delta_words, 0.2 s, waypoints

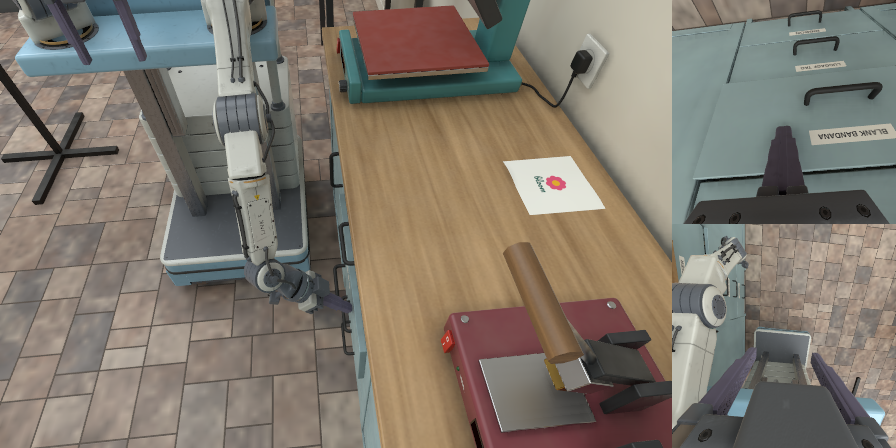R -379 346 636, 0 100 0, -100 0 -9, 80. L 7 866 429, 67 74 5, -8 0 100, 0. Camera 1465, -2 79 62, 100 2 0

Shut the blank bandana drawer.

R right 0 L right 23 up 2 away 3 ccw 1 tipright 1
